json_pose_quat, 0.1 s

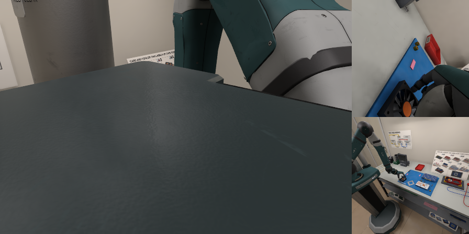R 285 367 25, 30 -5 -95, 16 99 0, 57, tips 15 -3 124, 15 96 125, 6 44 74. Base. Camera -142 24 478, 72 55 -43, 61 -79 2
{"arm": {"position": [0.285, 0.367, 0.025], "rotation": [0.154, 0.079, 0.985, -0.013], "gripper": 0.057, "thumb": [0.015, -0.003, 0.124], "index": [0.015, 0.096, 0.125], "middle": [0.006, 0.044, 0.074]}, "base": [0.000, 0.000, 0.000]}

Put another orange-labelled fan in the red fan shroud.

{"arm": {"position": [0.286, 0.367, 0.025], "rotation": [0.153, 0.079, 0.985, -0.012], "gripper": 0.049, "thumb": [0.015, 0.002, 0.124], "index": [0.015, 0.090, 0.125]}}
